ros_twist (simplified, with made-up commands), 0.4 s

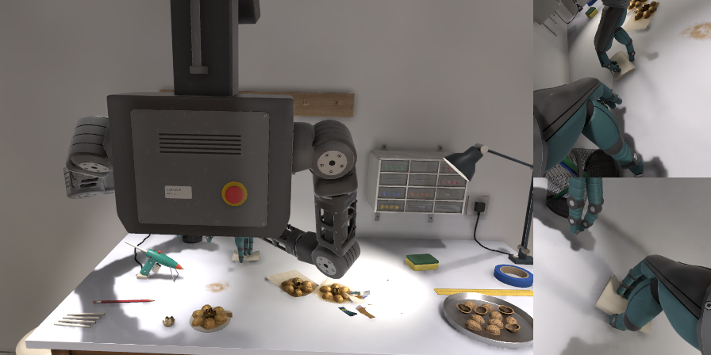R 506 -14 766, 4 1 -100, 100 1 4, 34, tips 15 21 125, 21 70 126, 4 71 125, -13 69 121. L 562 171 811, 0 14 -99, -1 99 14, 96, tips 15 11 123, 21 -104 125, 4 -104 126, -13 -105 121. Base. Camera -762 -145 1395, 97 4 -25, 4 -100 2

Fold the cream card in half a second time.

right_twist: {linear: {x: -0.010, y: 0.000, z: 0.000}, angular: {x: 0.00, y: 0.00, z: 0.00}}
right_gripper: {position: 0.006}
right_thumb: {thumb_x: 0.006, thumb_y: 0.070, thumb_z: -0.020}
right_index: {index_x: -0.001, index_y: -0.039, index_z: -0.011}
right_middle: {middle_x: 0.000, middle_y: -0.025, middle_z: -0.009}
right_ring: {ring_x: 0.000, ring_y: -0.008, ring_z: 0.000}
left_twist: {linear: {x: 0.000, y: 0.000, z: 0.000}, angular: {x: 0.00, y: 0.00, z: 0.00}}
left_gripper: {position: 0.096}
left_thumb: {thumb_x: 0.000, thumb_y: 0.000, thumb_z: 0.000}
left_index: {index_x: 0.000, index_y: 0.000, index_z: 0.000}
left_middle: {middle_x: 0.000, middle_y: 0.000, middle_z: 0.000}
left_ring: {ring_x: 0.000, ring_y: 0.000, ring_z: 0.000}
cmd_vel: {linear: {x: 0.000, y: 0.000}, angular: {z: 0.000}}
